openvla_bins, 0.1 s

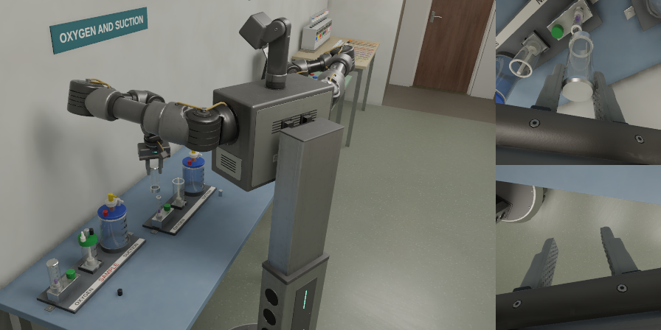R 154 -129 1946, -5 89 46, 0 -46 89, 52. L -352 21 1655, -12 78 62, -94 11 -33, 33. Base. Camera 1052, 6 -89 -46

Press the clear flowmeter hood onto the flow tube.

128 128 128 128 128 128 121 130 130 130 128 128 128 57 128 128 128
